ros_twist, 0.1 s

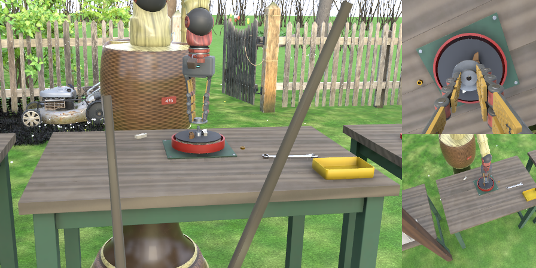R 546 -64 115, 2 0 -100, -65 -76 -1, 25. Base. Camera 1823 -777 455, -84 48 -27, 49 87 2

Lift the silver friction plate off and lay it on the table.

twist: {linear: {x: 0.190, y: -0.127, z: -0.024}, angular: {x: -0.01, y: -0.14, z: 0.15}}
gripper: {position: 0.017}
cmd_vel: {linear: {x: 0.000, y: 0.000}, angular: {z: 0.00}}
